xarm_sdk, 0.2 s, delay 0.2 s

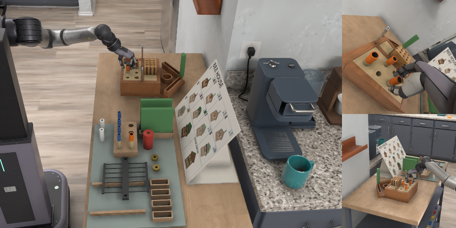R 165 -548 925, -1 -1 -100, -21 -98 2, 22, tips 13 22 104, 20 56 105, 5 56 105, -8 35 48. Base. Camera -1289 -403 1897, 74 -19 -65, -19 -98 6
arm.set_servo_cartesian([164.7, -548.2, 925.4, 179.1, 0.5, -12.0])
arm.set_gripper_position(227)
arm.move_thumb(12.6, 22.0, 104.2)
arm.move_index(20.5, 56.0, 105.3)
arm.move_middle(5.3, 56.3, 105.1)
arm.move_ring(-8.3, 35.0, 48.3)
base.move(0.0, 0.0, 0.0)

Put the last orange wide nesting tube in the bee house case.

arm.set_servo_cartesian([164.1, -548.4, 943.1, 179.1, 0.5, -12.2])
arm.set_gripper_position(260)
arm.move_thumb(12.7, 21.4, 104.2)
arm.move_index(20.5, 58.2, 105.3)
arm.move_middle(5.4, 58.0, 105.1)
arm.move_ring(-8.3, 33.8, 54.3)
base.move(-0.2, -0.2, 0.0)
